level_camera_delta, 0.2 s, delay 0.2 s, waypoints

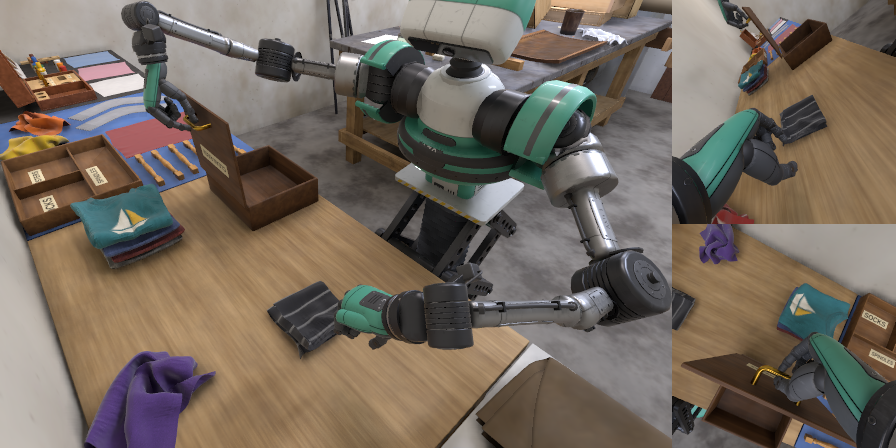R -336 364 822, 60 78 17, -62 58 -52, 0, tips 16 37 124, 16 58 125, 6 44 74, -10 40 66, -22 39 60. L 45 527 371, -10 99 11, 71 14 -69, 21, tips 15 -22 125, 15 -71 126, 6 -44 74, -10 -40 66, -21 -39 59. Base. Camera 641, 0 63 78, 100 0 0

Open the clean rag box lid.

R500501501500500500500t500499499i499500499m500500500r500500500l500500500 L500500499500500500499t500500500i500500500m500500500l500500500 B500500500
